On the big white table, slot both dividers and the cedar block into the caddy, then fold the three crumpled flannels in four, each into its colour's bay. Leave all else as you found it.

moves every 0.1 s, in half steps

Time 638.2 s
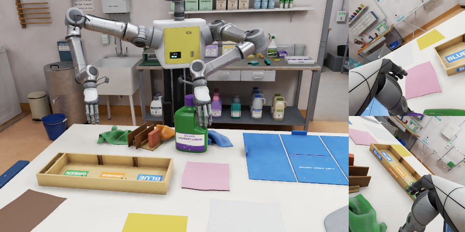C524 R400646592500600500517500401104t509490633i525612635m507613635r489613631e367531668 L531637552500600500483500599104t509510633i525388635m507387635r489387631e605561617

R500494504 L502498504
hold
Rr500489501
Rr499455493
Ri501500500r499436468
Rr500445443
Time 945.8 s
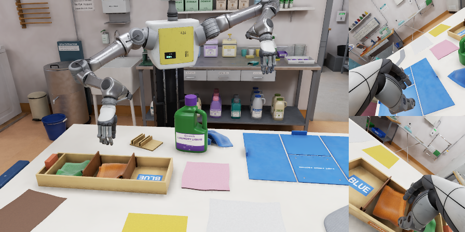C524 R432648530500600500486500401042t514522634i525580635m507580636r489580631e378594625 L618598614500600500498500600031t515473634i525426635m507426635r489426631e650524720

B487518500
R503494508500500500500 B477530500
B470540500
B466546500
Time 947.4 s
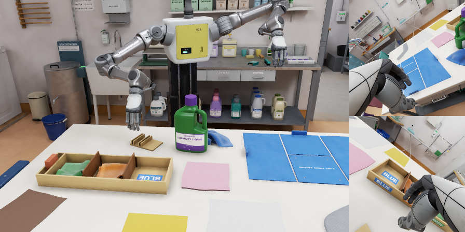C524 R457647564500600500486500401042t514522634i525580635m507580636r489580631e402594658 L643598647500600500498500600031t515473634i525426635m507426635r489426631e675524752

hold
hold
hold
R500498520
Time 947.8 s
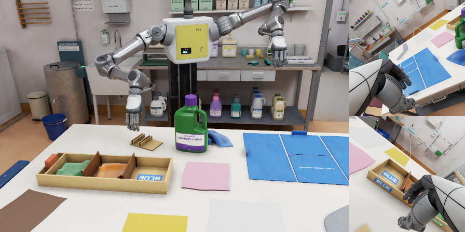C524 R457648563500600500486500401042t514522634i525580635m507580636r489580631e403594658 L643598646500600500498500600031t515473634i525426635m507426635r489426631e675524752

R501496542500498500500
R501496570500496500500
R501498592498496500500
R502500610498494500500
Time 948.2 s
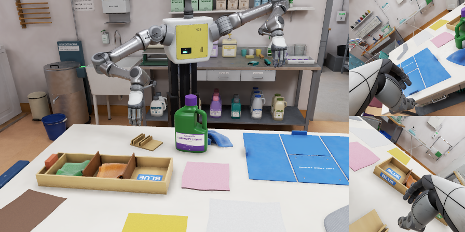C524 R457647578500600499488498401042t514522634i525580635m507580636r489580631e396592665 L643598646500600500498500600031t515473634i525426635m507426635r489426631e675524752

R503500618500494500500
R501498618502494500500e456470558
R503500616502494500500e462468553
R513500611500494500500e471478546
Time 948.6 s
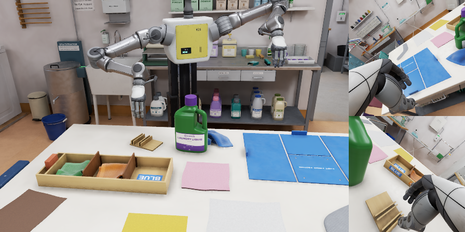C524 R458647602500600498492498400042t514522634i525580635m507580636r489580631e387587678 L643598646500600500498500600031t515473634i525426635m507426635r489426631e675524752

R526500600500494500500
R552500578502494500500
R578502554502494500500
R601500534502492500500
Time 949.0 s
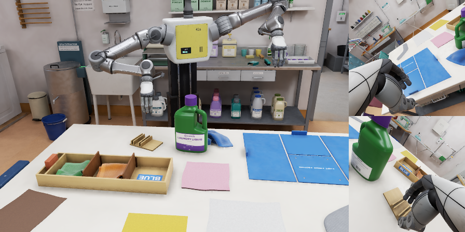C524 R470647617500600497496497400042t514522634i525580635m506580636r489580631e388592680 L643597646500600500498500600031t515473634i525426635m507426635r489426631e675523752

R610500526500492500500
R614498523500494500500e585586433
R614498525500494500500e595580432
R614498525500494500500e603572434
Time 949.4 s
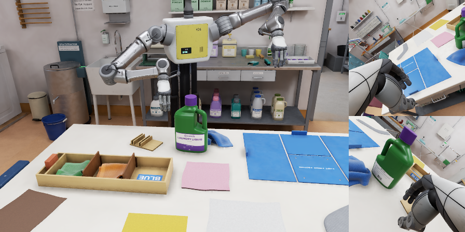C524 R493647621500600497501497400042t514522634i525580635m506580636r489580631e404611668 L643598646500600500498500600031t515473634i525426635m507426635r489426631e675523752

R614498525500494498500e610566441
R614498523500494498500e614556445
R612498523498492500500e617548451
R612500523498492500500e617540457
